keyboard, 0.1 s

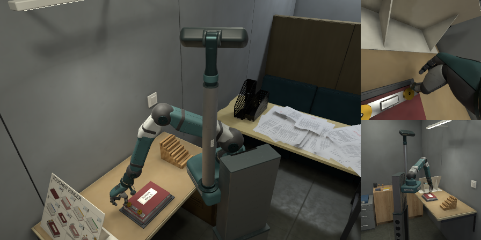R -360 1117 927, 8 100 0, -100 8 -4, 20, tips 21 24 124, 15 75 125, 6 44 74. Base. Camera 1188, -2 54 84, 100 4 0

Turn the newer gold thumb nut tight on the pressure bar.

> d7 w4 z5 thumb -1 -1 0 B 0 0 -0.1
